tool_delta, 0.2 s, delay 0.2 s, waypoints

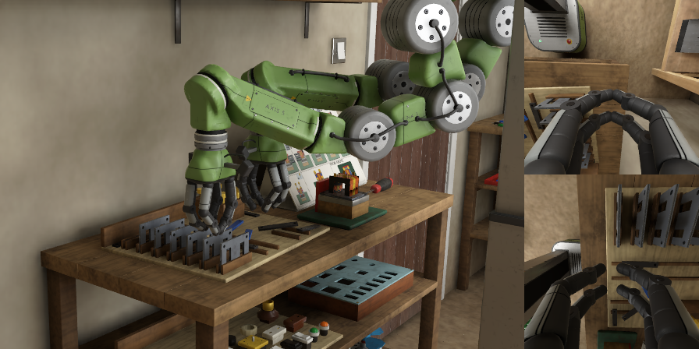R 11 407 1506, 2 100 1, -85 1 52, 14, tips 18 -15 146, 18 15 146, -18 15 147, -18 -15 147. L -86 401 1309, 1 100 1, -59 1 -81, 0, tips 18 7 144, 18 -3 144, -18 -5 144, -18 5 144. Base. Camera 536, 0 22 97, 100 -2 0

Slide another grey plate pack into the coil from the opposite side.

R511503504499502502501t500500501i500500501m500500500r500500500 L501499501499501501500t500501500i500501500m500501499r500499499 B500500500
